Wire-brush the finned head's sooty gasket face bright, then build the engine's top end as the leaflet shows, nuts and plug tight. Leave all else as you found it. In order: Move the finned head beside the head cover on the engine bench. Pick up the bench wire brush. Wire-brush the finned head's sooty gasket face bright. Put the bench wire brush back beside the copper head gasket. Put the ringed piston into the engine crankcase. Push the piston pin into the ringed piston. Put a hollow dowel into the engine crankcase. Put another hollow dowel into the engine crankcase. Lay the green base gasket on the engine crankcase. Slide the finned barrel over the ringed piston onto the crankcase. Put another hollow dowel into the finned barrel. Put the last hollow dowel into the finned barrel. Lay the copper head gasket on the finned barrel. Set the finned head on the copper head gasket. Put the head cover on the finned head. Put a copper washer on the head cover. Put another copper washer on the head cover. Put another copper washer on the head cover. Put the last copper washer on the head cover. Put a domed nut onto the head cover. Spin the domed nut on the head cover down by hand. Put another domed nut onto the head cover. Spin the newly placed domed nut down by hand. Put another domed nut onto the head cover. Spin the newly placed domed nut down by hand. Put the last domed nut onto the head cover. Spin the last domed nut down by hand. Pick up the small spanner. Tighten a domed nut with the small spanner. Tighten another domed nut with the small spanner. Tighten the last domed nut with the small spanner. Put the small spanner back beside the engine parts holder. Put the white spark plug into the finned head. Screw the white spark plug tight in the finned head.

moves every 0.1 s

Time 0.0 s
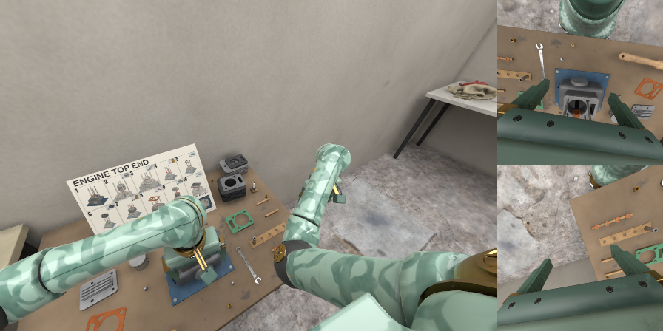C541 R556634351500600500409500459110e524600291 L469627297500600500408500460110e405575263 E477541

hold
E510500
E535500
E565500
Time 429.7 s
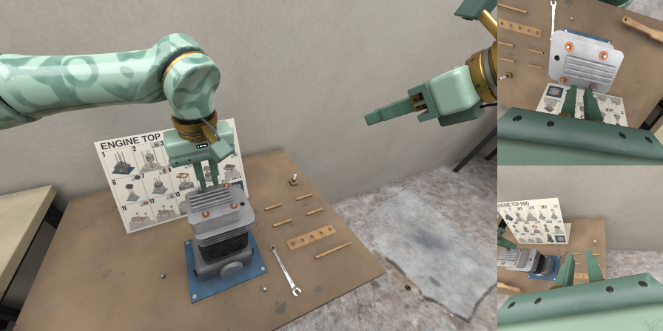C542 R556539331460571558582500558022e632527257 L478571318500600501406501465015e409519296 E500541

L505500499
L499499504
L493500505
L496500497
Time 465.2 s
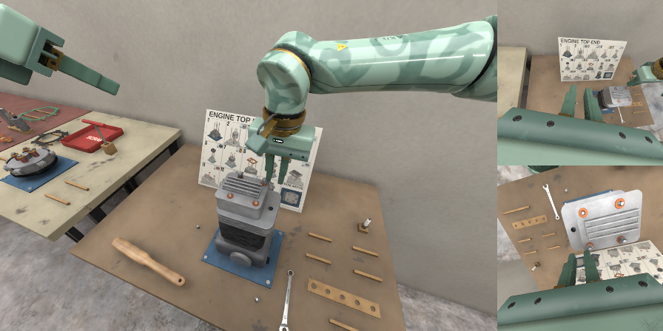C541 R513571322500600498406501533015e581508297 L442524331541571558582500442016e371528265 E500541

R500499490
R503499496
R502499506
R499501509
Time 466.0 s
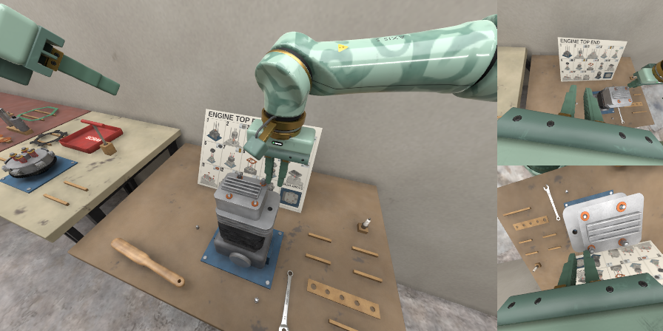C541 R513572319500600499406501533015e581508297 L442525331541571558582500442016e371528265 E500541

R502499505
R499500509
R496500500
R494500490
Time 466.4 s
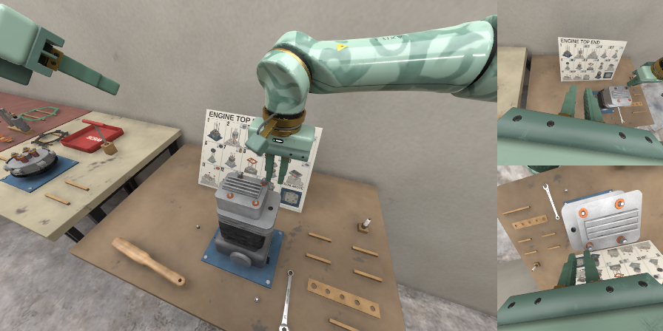C541 R513571322500600498406501533015e581508297 L442524331541571558582500442016e371528265 E500541

R500500490
R503500495
R502500505
R499500509
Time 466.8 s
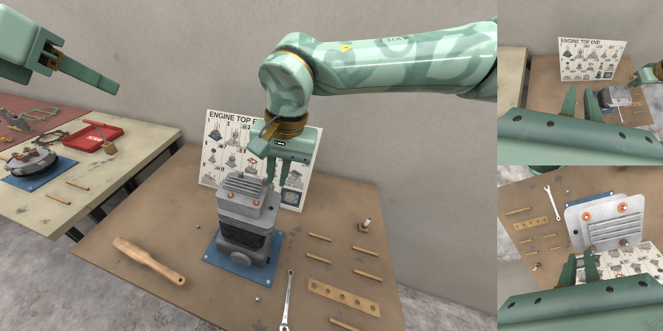C541 R514572321500600499406501533015e582508297 L442524331541571558582500443016e372528266 E500541

R495500499
R494499489
R500499490
R504499495
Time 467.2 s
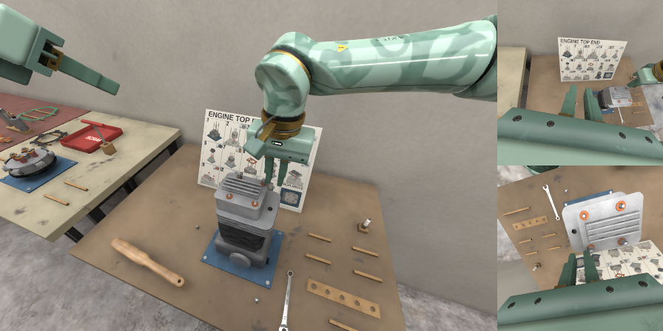C542 R513572320501600499406501534014e581508297 L442525331541571558582500442016e371528265 E500541

R502499504
R499500510
hold
R499500504
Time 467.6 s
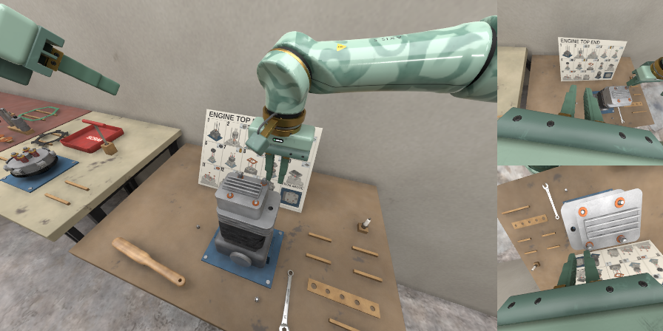C541 R513572322500600498406501533015e580509297 L442525331541571558582500443016e371528265 E500541

hold
hold
hold
R500500499
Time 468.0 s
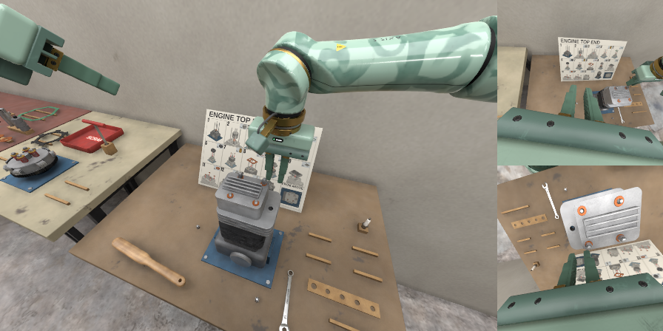C541 R513572323500600498406501533015e581509297 L442524331541571558582500442016e371528265 E500541

R498500495
R496499488
R498499488
R503499491
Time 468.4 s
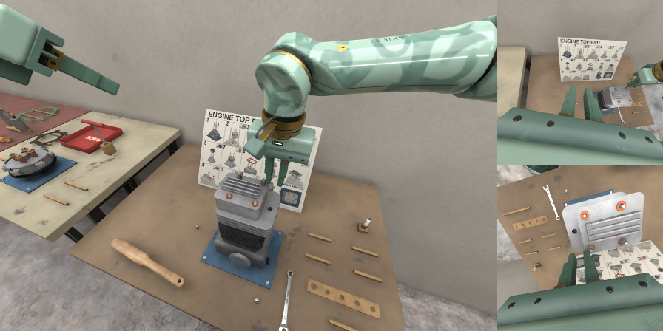C542 R513572319500600499406501534015e580508297 L442525331541571558582500442016e371528265 E500541

R503499499
R501499509
R497500506
R494500493
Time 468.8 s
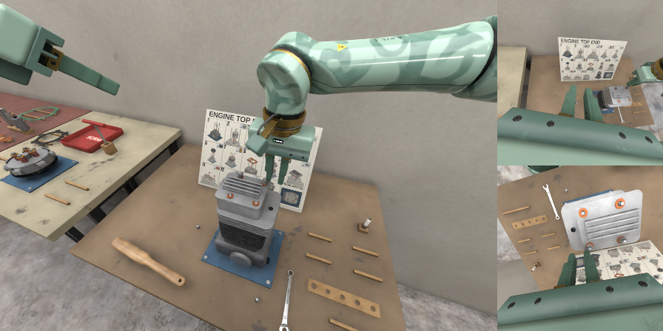C541 R513572321500600498406501533015e581508297 L442525331541571558582500443016e371528265 E500541

R497499489
R503499492
R503499500
R500500508
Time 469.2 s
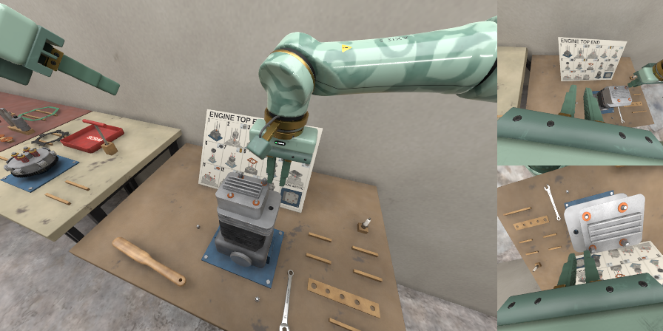C541 R514571320500600499406501533015e582508297 L442524331541571558582500443016e372528266 E500541

R497501505
R494500493
R497499489
R502499492
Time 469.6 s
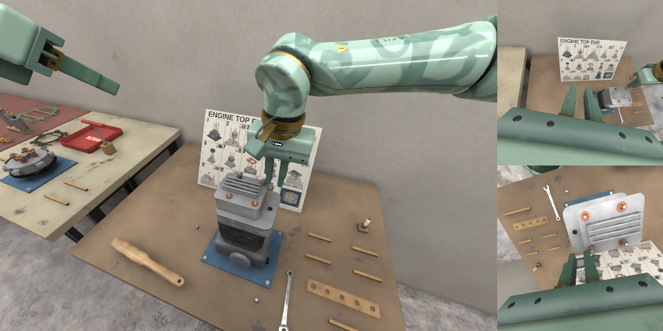C541 R513572319500600499406501533015e580508297 L442524331541571558582500442016e371528265 E500541

R503499501
R501500509
R498500505
R494499493
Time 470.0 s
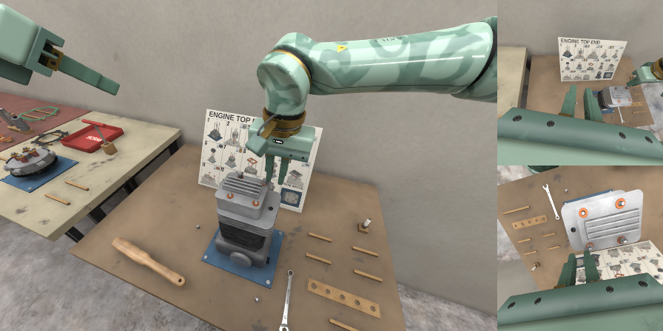C541 R513572321500600498406501533015e581509297 L442525331541571558582500442016e371528265 E500541

R497499489
R503499492
R503499500
R500499508
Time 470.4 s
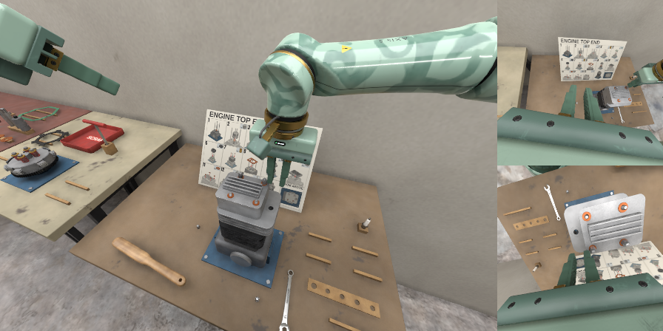C541 R514572321500600499406501533015e582508297 L442524331541571558582500443016e372528266 E500541

R497500505
R494500493
R497499489
R502499491
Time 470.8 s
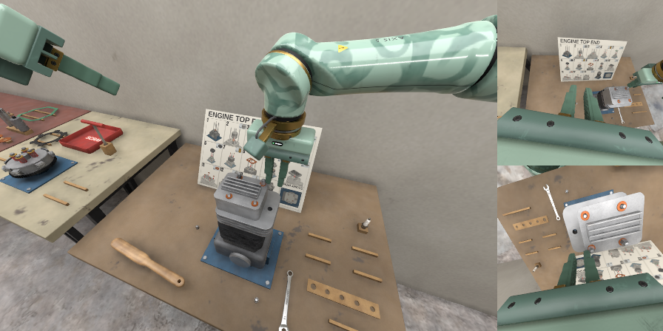C542 R513572320500600499406501534015e580508297 L442525331541571558582500442016e371528265 E500541

R503499500
R501500509
R497501506
R494500493
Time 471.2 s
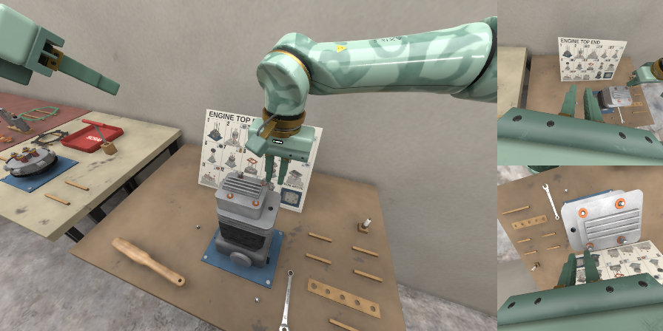C541 R513572321500600498406501533015e581509297 L442525331541571558582500442016e371528265 E500541

R497499489
R503499492
R504499496
R501499501
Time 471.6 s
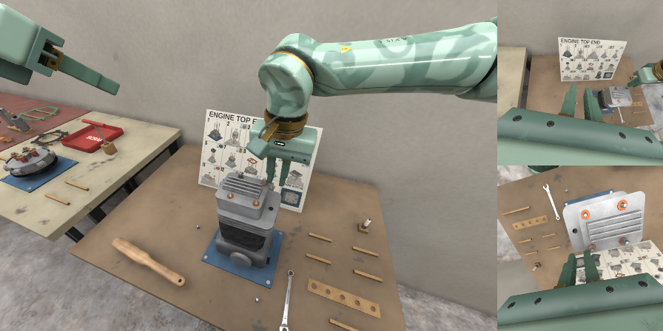C541 R514572321500600499406501534015e582508297 L442524331541571558582500442016e371528266 E500541

R497499502
R494500494
R497500490
R502500493
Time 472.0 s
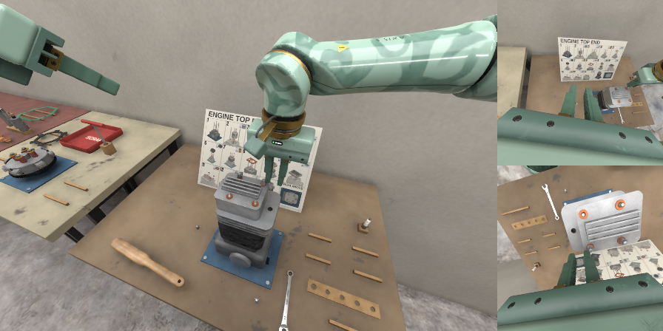C542 R513572320500600499406500534015e581508296 L442525331541571558582500442016e371528264 E500541

R504500497
R500500503
R497500504
R494500494
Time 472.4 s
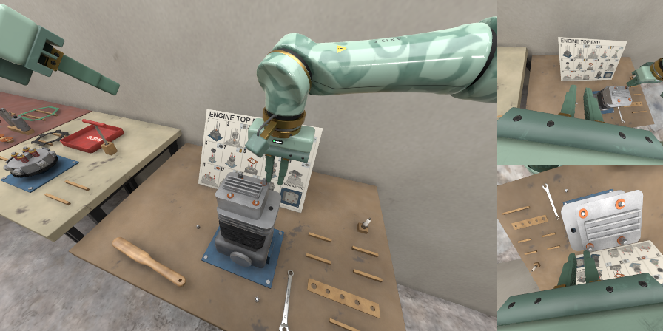C541 R513572321500600498406501534015e581509297 L442525331541571558582500443016e371528265 E500541

R497499489
R503499492
R504499496
R500499503
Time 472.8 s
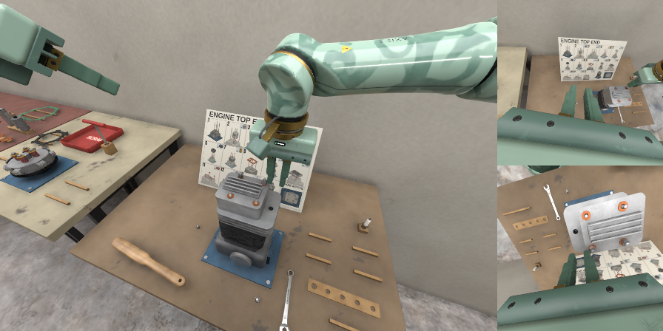C541 R514572320500600499406501534015e582508297 L442524331541571558582500442016e372528265 E500541

R497500504
R494501495
R497500490
R502500492
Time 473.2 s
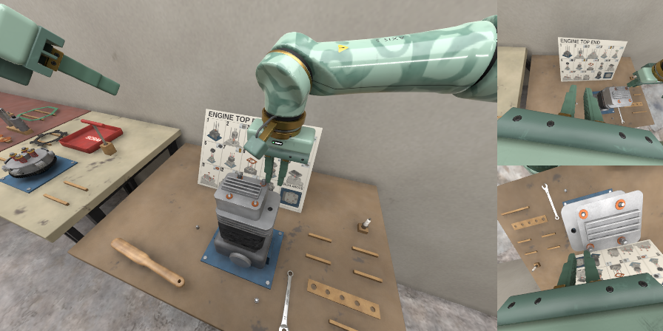C542 R513572320500600499406500534015e581508296 L442525331541571558582500442016e371528264 E500541

R503500497
R500499504
R497500504
R494500495
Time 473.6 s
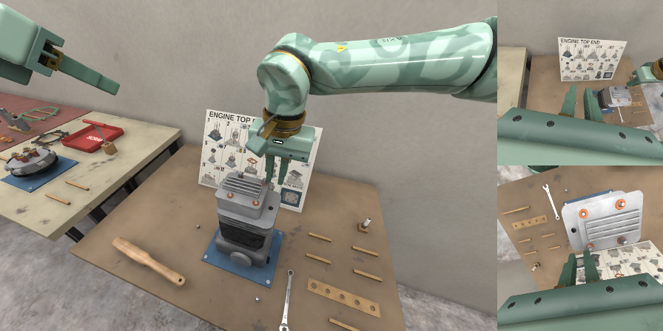C541 R513572321500600498406501534014e581509297 L442524331541571558582500442016e371528265 E500541

R497500490
R502500492
R504500497
R500500503
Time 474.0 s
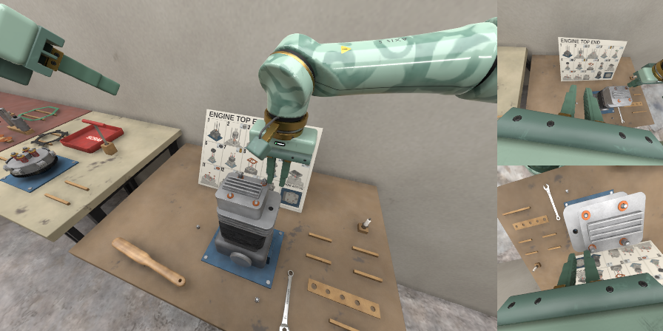C541 R514572321500600499406501534015e582509297 L442524331541571558582500442016e372528266 E500541

R498499508
hold
hold
hold
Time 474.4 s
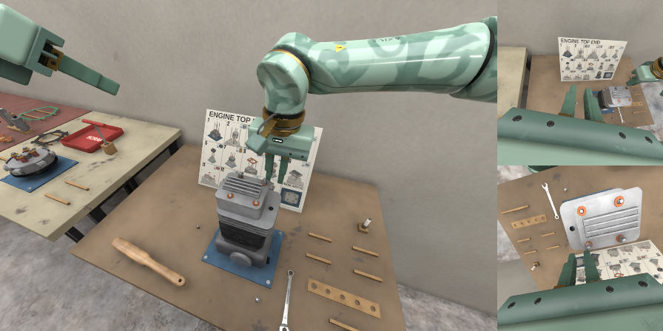C541 R513572322500600498406501533015e581509297 L442525331541571558582500443016e371528265 E500541

hold
hold
R501492501 L503512500497500502500
R502483502500502501500 L506527499493500505507
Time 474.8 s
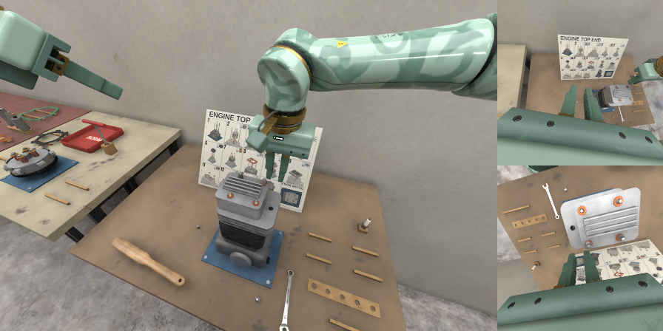C541 R514570323500600498406501533015e581508297 L443528331539573556582500443016e372528266 E500541

R507473502502511503500 L508545500491500507500
R514468502503521506500 L509558500489500508511
R519469502504528509500 L508564499489500508500
R522473503504533511500 L508565499489500508500
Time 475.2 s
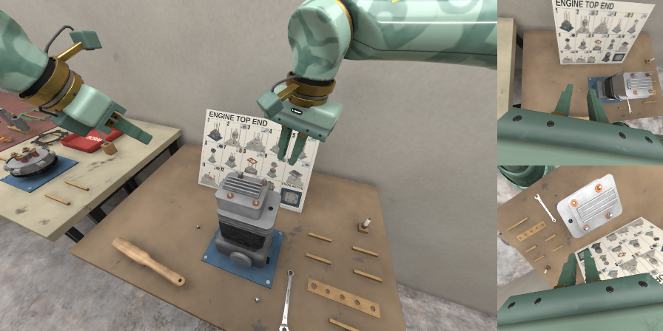C541 R520558324491599504422490561015e589504293 L446552331531585544582500443028e373533269 E500541

R523476503504535512500 L508565499489499507500
R524478503504535513500 L509565499489499507500
R524479504504534514500 L508564499490500508500
R523478504504534514500 L508563499490500508500
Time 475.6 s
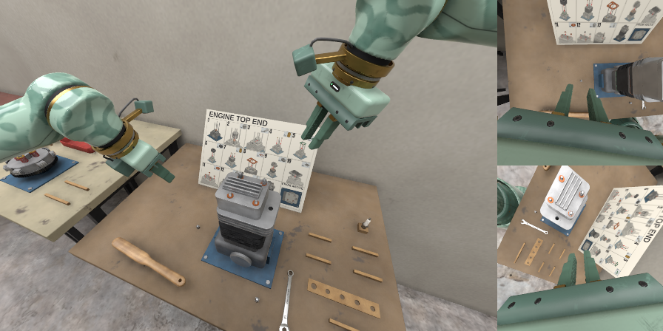C541 R530548326478596518465475590015e604506285 L450580331521593529582500443028e377541275 E500541

R523478504504534515500 L507564499490500508500
R524478504503534516500 L507564499490500507500
R524478504502533518500 L508563499490500507500
R524478504502532519500 L508561499490500507500
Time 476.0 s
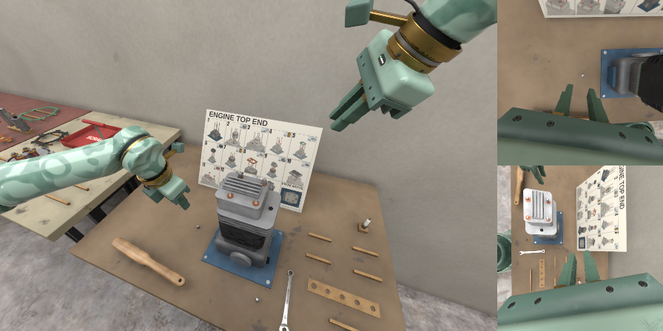C541 R539539328469588535518469593015e615510275 L453607330511598515582500443028e385550282 E500541

R524478503501531520500 L507555499491500507500
R524477503500530521500 L505547499492500506500
R524477503499529523500 L504537499494500505500
R524478503499528523500 L503529499496499504500
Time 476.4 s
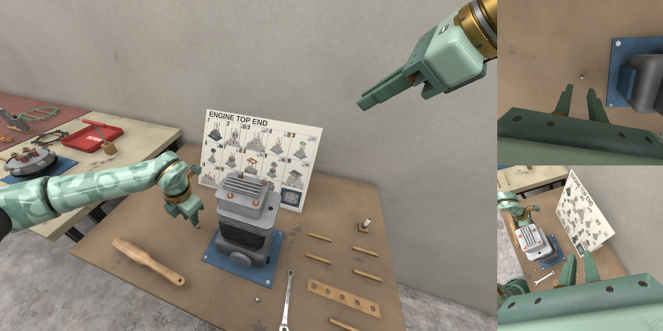C541 R550530330462578550564483575015e624515266 L455626330503600503582500443028e394558288 E500541

R520482503498523520500 L503520500497499502500
R515486502498517516500 L502514499498500501500
R509491501499510510500 L501508500499500501500
R505495500500505505500 L500505500
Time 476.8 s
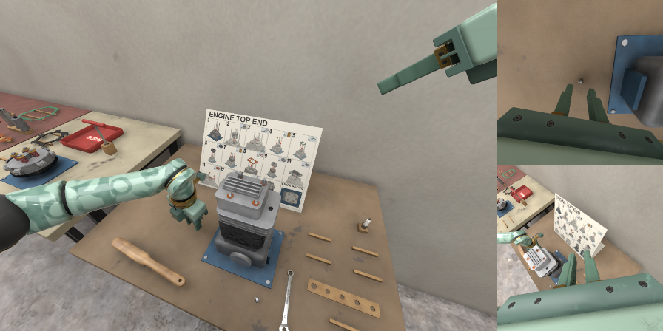C541 R555525331459571557580498560015e628519261 L456632330501600501582500443028e397562289 E500541

R501498499500502502500 L500502500
L500501500
hold
R500499500
hold
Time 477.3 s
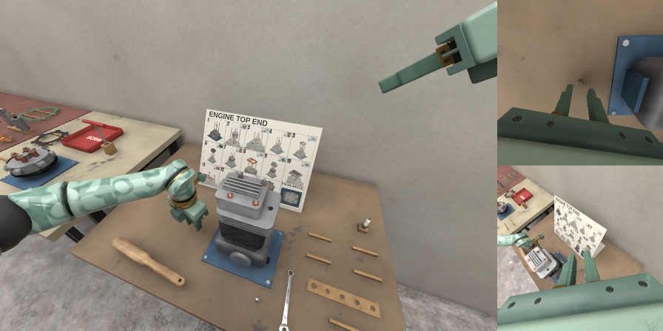C541 R555524331459571558581500558015e629519260 L456632330500600501583500443028e398562289 E500541

hold
hold
L500501499499501500500
L500503500499502500500
L501505500500503501500
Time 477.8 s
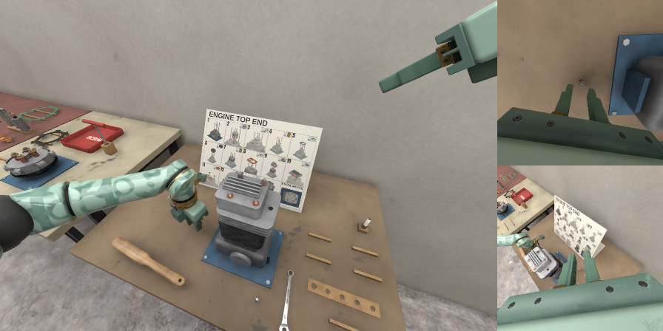C541 R555524331459571558581500558015e629519260 L456633330500600500581500442028e398562289 E500541

L501505501500503501500
L501505501500503500500
L500505501500503500500
L500505500
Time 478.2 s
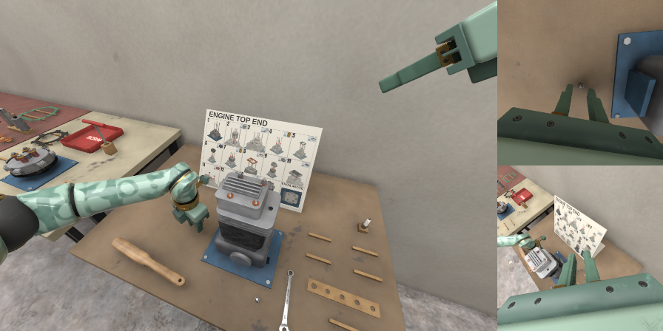C541 R555524331459571558581500558015e629519260 L457636331499600500579500438028e399563290 E500541

L500504500
L500504500
L500504500
L500504499
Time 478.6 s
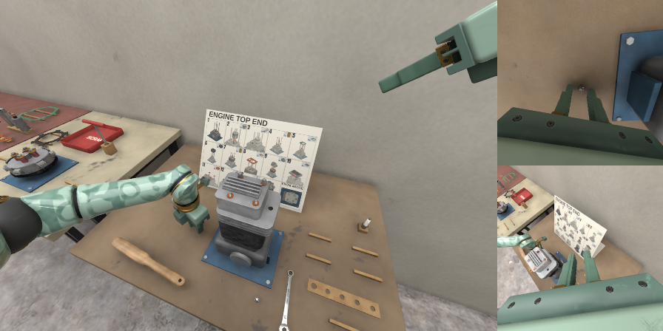C541 R555524331459571558581500558015e629519260 L457638331499600500579500438028e400564290 E500541

L500503499
L500503500
L500502500
L500502500
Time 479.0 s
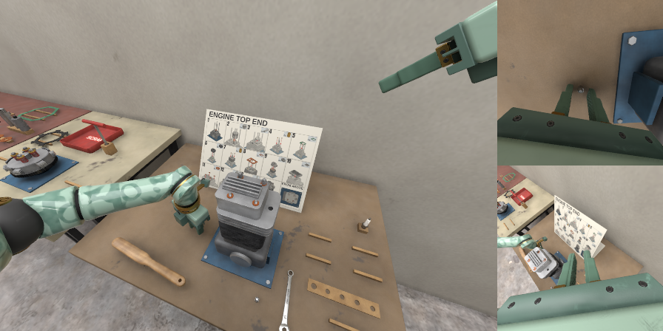C541 R555524331459571558581500558015e629519260 L457639331499600500579500438028e400565290 E500541

L500503500
L500499500
hold
hold
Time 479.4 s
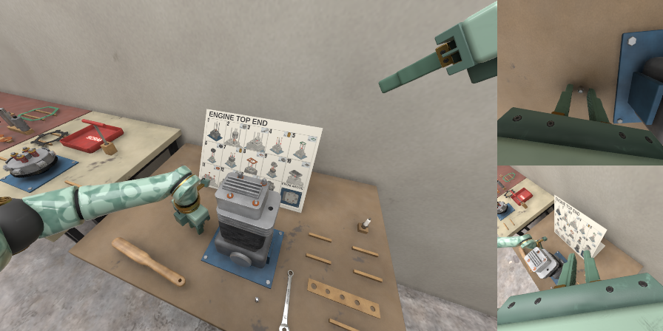C541 R555525331459571558581500558015e629519260 L457639331500600500579500438028e400565289 E500541

L500500499
hold
hold
L500499500
L500498500500500500472
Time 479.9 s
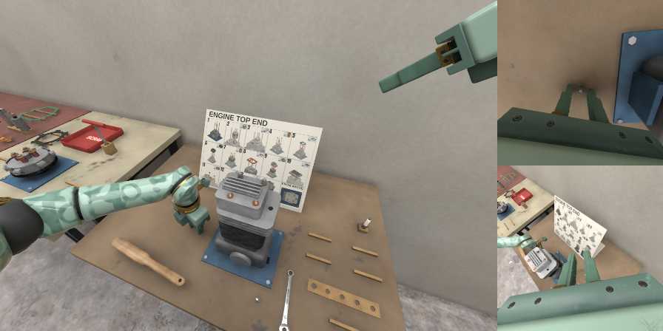C541 R555524331459571558581500558015e629519260 L457639331499600500579500438028e400565290 E500541

hold
hold
hold
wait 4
L500493499
